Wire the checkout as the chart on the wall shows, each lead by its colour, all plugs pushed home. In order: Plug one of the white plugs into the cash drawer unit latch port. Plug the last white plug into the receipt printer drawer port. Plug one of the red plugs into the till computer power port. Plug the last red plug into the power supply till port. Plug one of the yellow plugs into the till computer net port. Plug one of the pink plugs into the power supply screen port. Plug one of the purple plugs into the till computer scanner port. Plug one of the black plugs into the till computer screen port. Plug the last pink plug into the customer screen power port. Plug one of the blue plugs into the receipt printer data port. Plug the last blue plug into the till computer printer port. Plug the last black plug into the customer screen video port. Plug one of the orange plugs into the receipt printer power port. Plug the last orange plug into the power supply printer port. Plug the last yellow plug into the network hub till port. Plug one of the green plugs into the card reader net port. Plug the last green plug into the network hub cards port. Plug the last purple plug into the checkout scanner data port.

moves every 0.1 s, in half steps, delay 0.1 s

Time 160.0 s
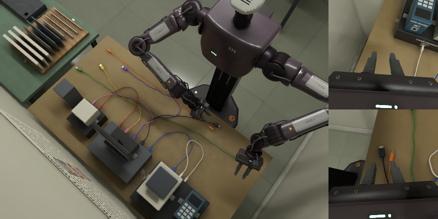C570 R560860364558577473458500409032e468781435 L584823280471576442410499544029e673742336

R511500501
hold
R498498504
hold
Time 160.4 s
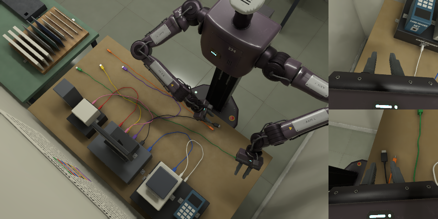C570 R563860364560577476462500407032e470782430 L583822281471576442410499544029e673742336

hold
hold
L500500506
hold
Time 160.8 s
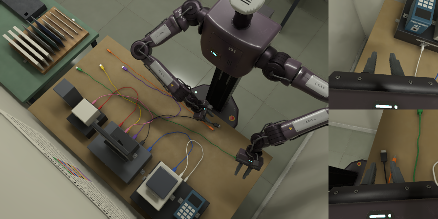C570 R563860364559577476462500407032e470782430 L583823281471576442410499544029e673742336

hold
hold
R520518496500504500500
R542538487500506500500
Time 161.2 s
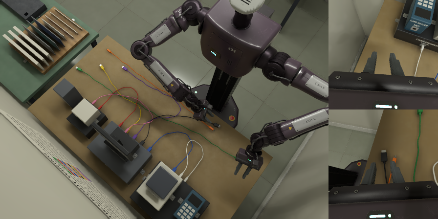C570 R563861363559577475462500408032e470782430 L583823281471576442410499544029e673742336

R551546485500508500500
R543542486500508500500
R524524495
R506508500
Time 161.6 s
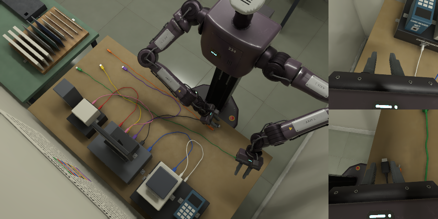C570 R573870360558577473457501410032e478790425 L584823281471576442410499544029e673742336

hold
hold
hold
hold
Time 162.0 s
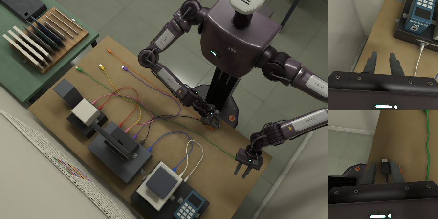C570 R573871360558577473457500410032e479791424 L583823281471576442410499544029e673742336

hold
R500502503
R500508503
R500510503
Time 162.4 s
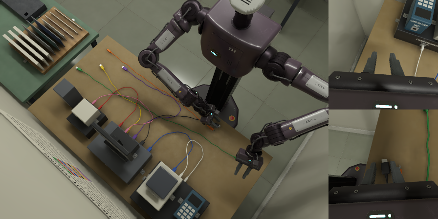C570 R573871360558577473457500410032e479791424 L583823281471576442410499544029e673742336

R500508503 L500498503
R500508503
R500508503
R500504503
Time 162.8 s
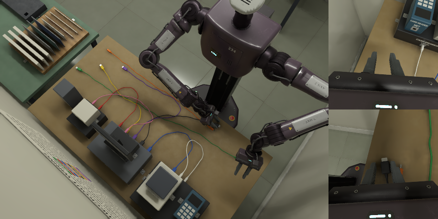C570 R573874360558577473457501410032e479792424 L583823281471576442410499544029e673742336

hold
R500500503
hold
hold
